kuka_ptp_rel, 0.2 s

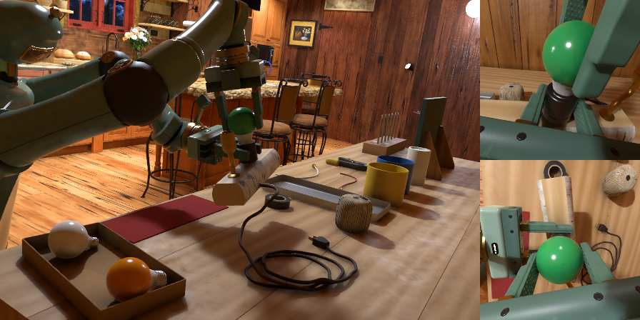R joints -39 142 95 80 150 -139 -137, 619 -254 211, 25 -5 -97, 76 -61 23, 59. L joints 140 -12 -123 80 157 38 129, 638 -263 156, 59 -81 -1, -80 -58 -16, 38. Torso joints 120. Camera 267 -1060 345, 39 89 -23, 92 -38 11

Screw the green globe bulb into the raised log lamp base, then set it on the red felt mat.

R: PTP_REL {A1 0.11, A2 -0.06, A3 -0.27, A4 -0.04, A5 0.00, A6 0.25, A7 0.31}
R: GRIP(55.9)
L: GRIP(0.4)
